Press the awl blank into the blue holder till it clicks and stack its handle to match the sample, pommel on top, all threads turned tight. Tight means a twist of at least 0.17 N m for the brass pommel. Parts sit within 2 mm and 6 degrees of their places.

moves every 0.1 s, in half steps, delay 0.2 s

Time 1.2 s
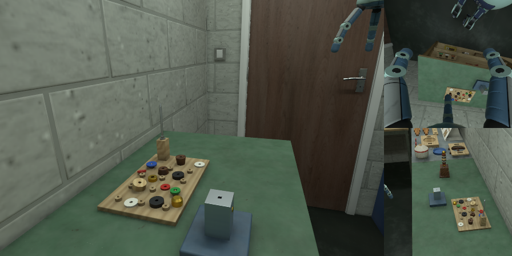C517 R610498404499600500442500419142t500418647i571541647m429541647e672420344

hold
B504501500
B513505500
B525510500
B538514500
B548517500
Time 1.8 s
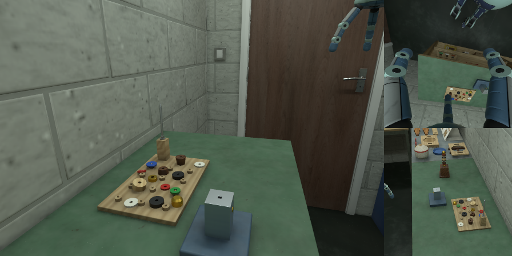C517 R605497406499600501442500419142t500418647i571541647m429541647e667420345

B554520500
B557521500
B558521500
B555520500
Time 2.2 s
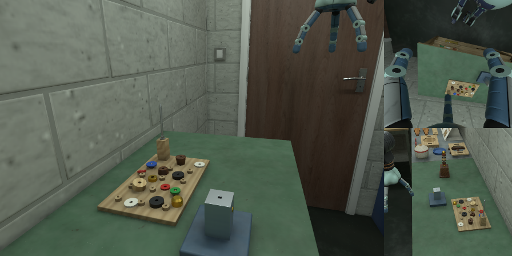C517 R581498412499600500442500419142t500418647i571541647m429541647e643420352

B550518500
B541515500
B529511500
B517506500
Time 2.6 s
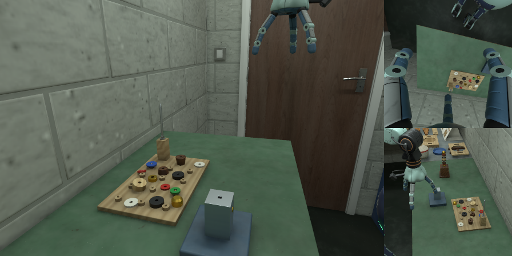C517 R557498419500600500442500419142t500418647i571541647m429541647e620420358

B506502500
hold
hold
hold
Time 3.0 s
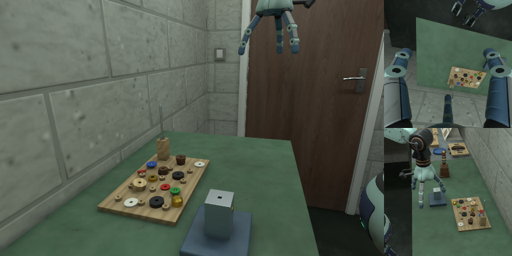C517 R554498420499600500442500419142t500418647i571541647m429541647e616420360

hold
hold
hold
R480504499t500502500i498499500m502499500
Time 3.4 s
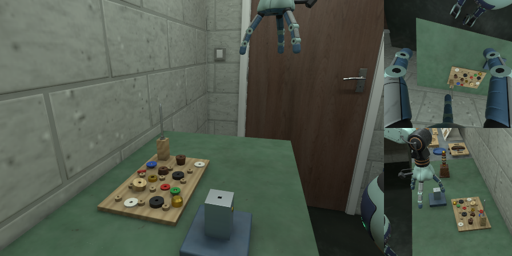C517 R554498420499600500442500419142t500418647i571541647m429541647e616420360

R456508501t500512500i490494500m510494500
R435514502i490494500m510494500
R419518502t500510499i491495499m509495499
R409520501t500507499i491495499m509495499
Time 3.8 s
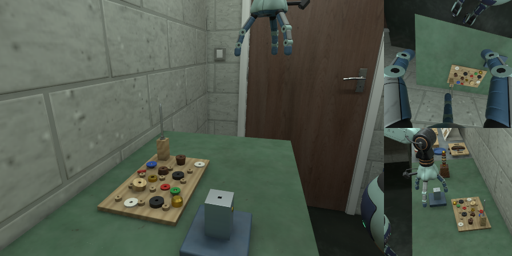C517 R545499420500600500442500419128t500428647i562536647m438536647e611421364

R402520502t500506500i490495500m510495500
R399520501t500506500i489494500m511494500
R397522500t500506500i489494500m511494500
R397524500t500507500i490494500m510494500
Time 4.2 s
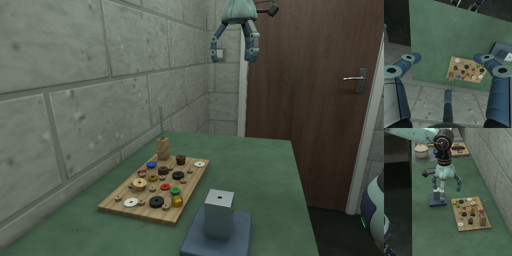C517 R524504420500600500442500419106t500436647i551530647m449530647e596425373

R399524501t500508500i490494500m510494500
R401526501500500500500t500508500i490494500m510494500
R401530501t500509500i490494500m510494500
R401534501t500509500i490494500m510494500
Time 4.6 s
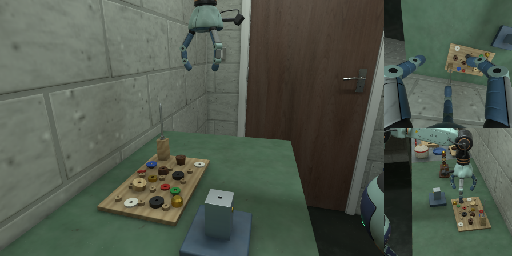C517 R502509420501600500442501418081t500446646i539523647m461523647e578434381

R402538502t500512500i490494500m510494500
R415542503t500512500i490494500m510494500
R427542502t500512500i496497500m504497500
R446536501t500512500i496498500m504498500
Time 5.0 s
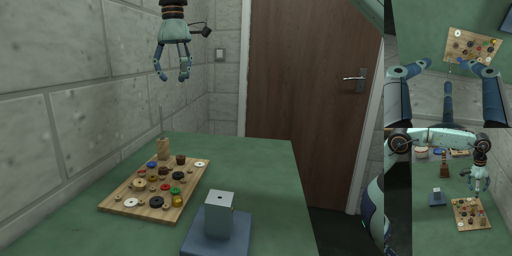C517 R481517420501600500442501418054t500459647i527516647m473516647e561449385

R463530501t500503500
R481518501t500503499i492496498m508496498
R494506500t500505500i499499500m501499500
Rt500505499i496497498m504497498
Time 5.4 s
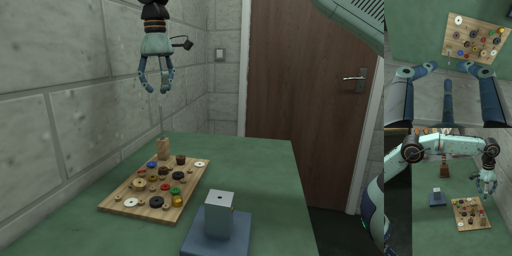C517 R472524420501600500442500419041t500467646i523513646m477513646e553458387

Rt500503501i503501501m497501501
R500504500t500503501i501500501m499500501
R500520500t500502500i497499500m503499500
R499538498t500504500i497499500m503499500
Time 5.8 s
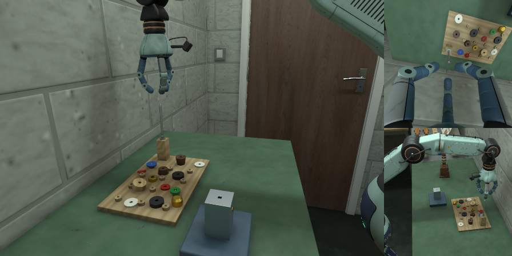C517 R472524420500600500442500419036t500473647i522512646m478512646e553458387

R499556498t500504499i496498499m504498499
R499570496t500507498i493496497m507496497
R499580498t500505500i497498500m503498500
R498582500t500501500i499499500m501499500
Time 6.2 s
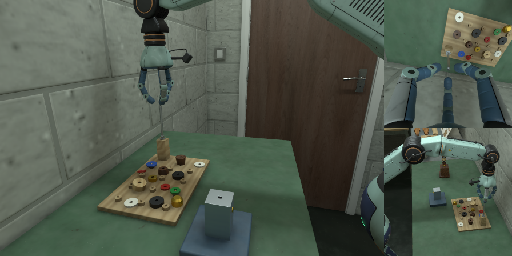C517 R472536419500600500442500419026t500478646i517510645m482510645e552459387

R500574500t500504498i495497498m505497498
R500564500t500503500i498499501m502499501
R500544500
R500532500t500501502
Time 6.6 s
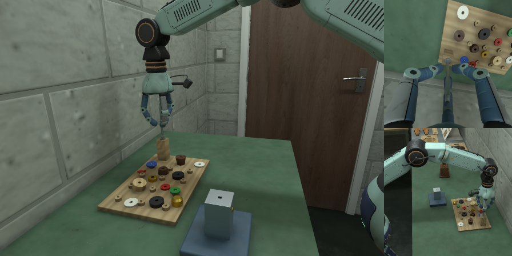C517 R472552419500600500442500419016t500483645i513508644m487508644e549463388

R500516500t500501500i498499499m502499499
Rt500505498i492495496m508495496
Rt500502499i497499499m503499499
Rt500504499i495497498m505497498
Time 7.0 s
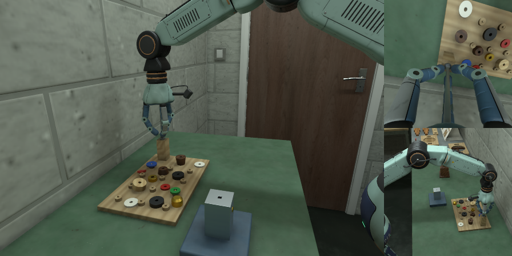C517 R472556419500600500442500419012t500485645i512507645m488507645e548465389

Rt500501502i500500503m499500503
Rm500500503
Rt500497501i504502502m500500502
Ri504502500m504498500
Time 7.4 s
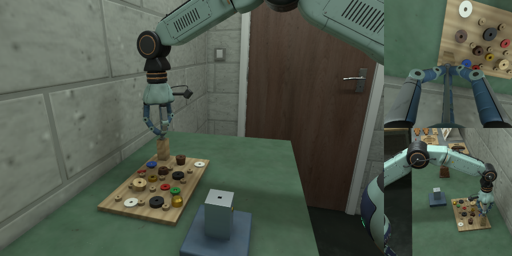C517 R472556419500600500442500419008t500487646i510506646m490505646e549464389

Rm505497500
hold
Rt500501500i499499500m501499499
Rt500506497i492495496m506496495
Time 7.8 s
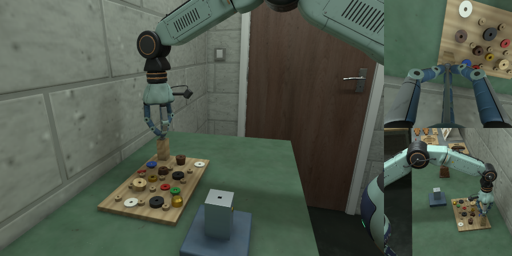C517 R472556419500600500442500419009t500484646i513508646m494503647e548464389

Rt500511495i486492492m512493491
Rt500512494i485491491m515492490
Rt500506497i493496496m509495494
Ri495496497
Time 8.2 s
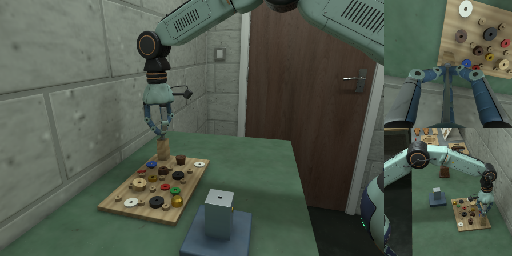C517 R472556419500600500442500419000t500488645i507505644m497502645e548465389

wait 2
R500484500
R500466500
R500444498
R502430499i495495497m506496497
